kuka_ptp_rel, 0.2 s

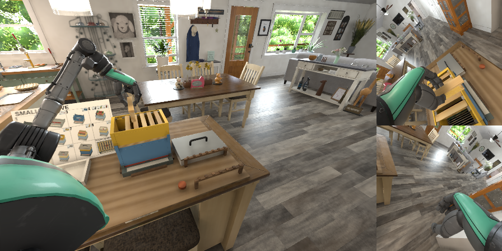R joints 64 101 -31 117 97 -82 22, 366 -405 1350, 0 0 -100, 100 -1 0, 34, tips 15 22 124, 21 72 125, 4 72 125, -13 72 122, -27 74 109. L joints 44 67 1 70 85 -101 -47, 438 541 1257, 0 -1 -100, -79 61 0, 16, tips 15 -31 124, 23 -62 126, 7 -62 125, -10 -43 56, -22 -41 51. Torso joints 422. Base. Head 31 32. Camera 79 47 1503, 72 44 -53, 52 -85 0

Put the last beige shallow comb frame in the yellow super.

R: GRIP(34.2)
L: PTP_REL {A1 0.69, A2 1.53, A3 0.19, A4 -7.16, A5 -0.40, A6 -0.74, A7 -7.13}
L: GRIP(1.5)
